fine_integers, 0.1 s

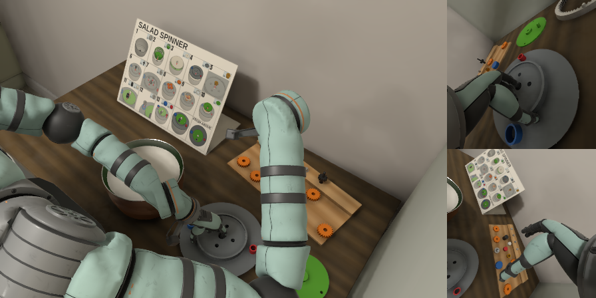R 481 -256 303, 0 0 -100, 87 50 0, 81, tips 13 -10 103, 18 89 104, 3 90 105. L 361 -198 20, -4 3 -100, -77 64 5, 42, tips 13 -2 105, 13 -77 105, 5 -36 63. Base. Camera -2 -508 878, 54 41 -74, 62 -78 3
48124,-25558,30294,15729,27186,18,8060,1260,-1033,10330,1783,8898,10428,339,8962,10528,36058,-19819,2040,13275,-28203,-753,4178,1274,-224,10457,1289,-7677,10507,529,-3647,6287,0,0,0

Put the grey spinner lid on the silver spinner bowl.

48143,-25551,30299,15730,27189,5,8060,1258,-1031,10331,1785,8896,10429,337,8961,10529,36039,-19831,2088,13262,-28203,-742,3737,1274,-524,10457,1289,-7176,10507,556,-3648,6282,8,-1,0
